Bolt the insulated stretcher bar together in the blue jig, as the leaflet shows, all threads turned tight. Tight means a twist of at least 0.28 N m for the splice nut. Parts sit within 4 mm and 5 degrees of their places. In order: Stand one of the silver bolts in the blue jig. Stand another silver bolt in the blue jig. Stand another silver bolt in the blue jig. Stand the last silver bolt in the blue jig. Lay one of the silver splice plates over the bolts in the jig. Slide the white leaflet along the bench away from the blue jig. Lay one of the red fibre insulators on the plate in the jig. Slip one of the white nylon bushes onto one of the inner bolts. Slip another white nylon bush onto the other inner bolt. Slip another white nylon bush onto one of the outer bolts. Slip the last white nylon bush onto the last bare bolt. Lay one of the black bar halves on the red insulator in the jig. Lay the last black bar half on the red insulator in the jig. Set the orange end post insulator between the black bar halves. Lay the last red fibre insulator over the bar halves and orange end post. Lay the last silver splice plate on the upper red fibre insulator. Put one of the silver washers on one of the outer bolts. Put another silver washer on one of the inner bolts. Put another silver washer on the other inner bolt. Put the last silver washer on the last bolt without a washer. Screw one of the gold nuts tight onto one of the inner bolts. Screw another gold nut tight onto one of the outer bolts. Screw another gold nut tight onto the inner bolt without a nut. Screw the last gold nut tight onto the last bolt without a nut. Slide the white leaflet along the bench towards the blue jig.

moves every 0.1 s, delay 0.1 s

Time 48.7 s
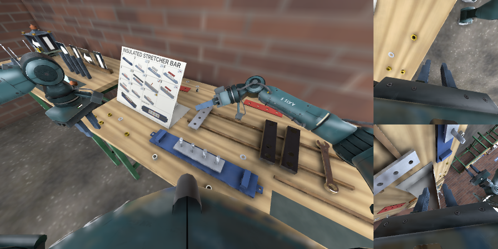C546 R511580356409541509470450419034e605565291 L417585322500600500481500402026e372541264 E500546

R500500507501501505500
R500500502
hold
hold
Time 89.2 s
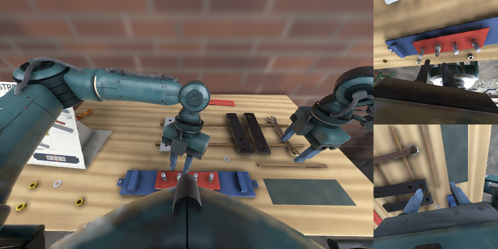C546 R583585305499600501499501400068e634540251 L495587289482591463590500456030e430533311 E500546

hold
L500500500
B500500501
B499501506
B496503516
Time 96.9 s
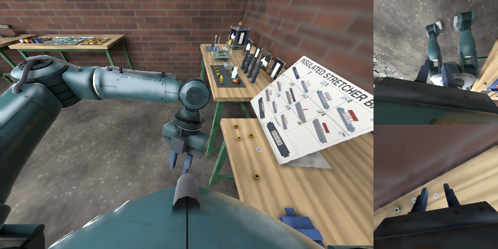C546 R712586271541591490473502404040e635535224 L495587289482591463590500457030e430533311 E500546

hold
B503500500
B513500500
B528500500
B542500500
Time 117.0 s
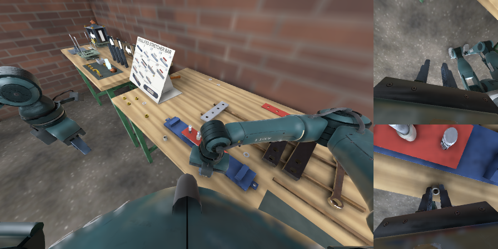C546 R517613297499600500596501472018e592557302 L418586305500600500590500456030e367537250 E500546

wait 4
R499500501
hold
hold
hold
R501488501 L512502507500497500510
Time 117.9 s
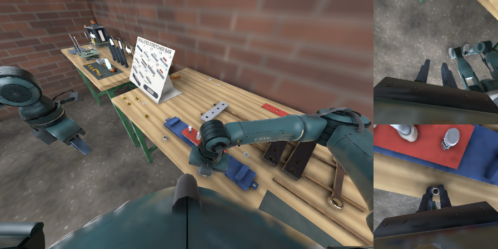C546 R516613297499600500596501472018e592557302 L418586305500600500590500456030e367537250 E500546

R503476502 L525504514500494500500
R507469507 L537506521500491500500
R512466512 L545507524500488500500e521493552
R518467518 L547507525500488500500e525495552
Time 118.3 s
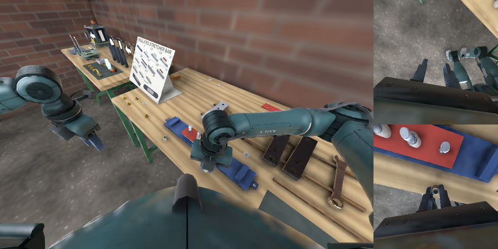C546 R518602299499600501596501472018e595550303 L430588312500600500594500466040e373535268 E500546

R523471523 L548506526500488499500e530496550
R521479521 L548507526500488499500e532499546
R516487516 L548507526500487500500
R509493509 L548507526500487500500
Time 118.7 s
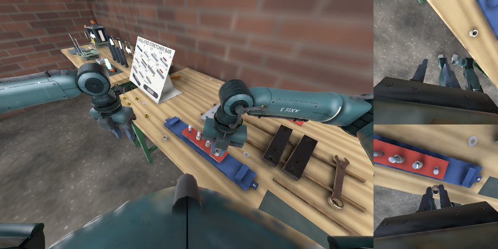C546 R527591308499600500596501472018e603544299 L450591324500600499599500484040e388534289 E500546

L546508526501488499500
L543512524501489499500
L539516521501490499500
L527520515500493500500e527508516
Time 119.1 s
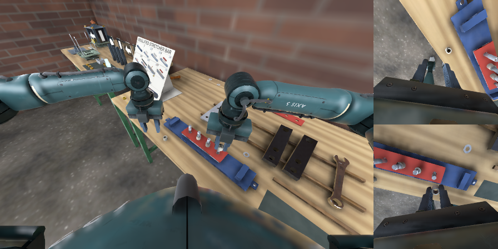C546 R529590309499600501596501472018e603544298 L470595335500600499600500502040e405537302 E500546

L513521508500497500500e513507507
L504513503
hold
hold
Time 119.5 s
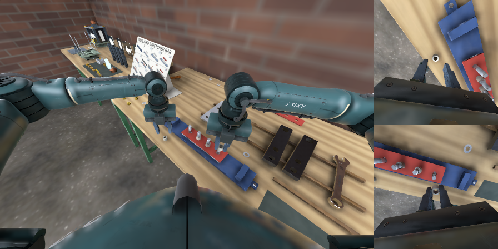C546 R528590309499600501596501472018e603544298 L475602338500600499600500507040e409539305 E500546

hold
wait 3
L499500500
hold
hold
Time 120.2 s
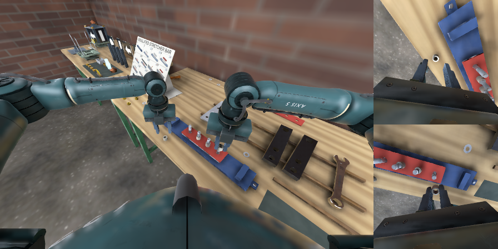C546 R528590309499600501596501472018e603544298 L475602338500600500600500507040e409539304 E500546

hold
R502504508
R504507515 L500501501
R504506513 L500508501
R503504508 L500515500
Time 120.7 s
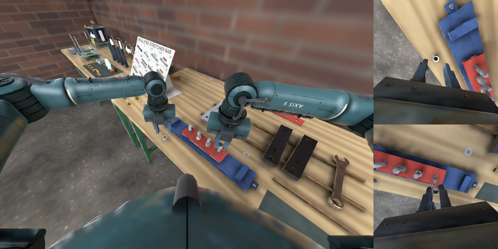C546 R530592314499600500596501472018e604545298 L475603338500600500600500507040e409540304 E500546

R501504504 L499519499
R500504501 L500520500
R500505500 L500518500501499500500
R500505500 L500515500
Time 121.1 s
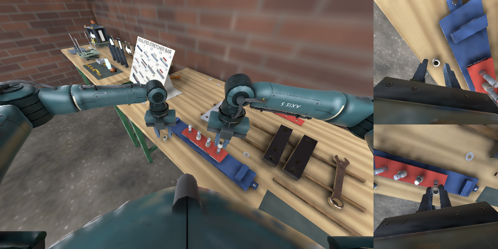C546 R530593315499600501596501472018e604546298 L475611338500600500600500507040e410544304 E500546

R500505500 L500508500500500500500
R500505500
hold
hold
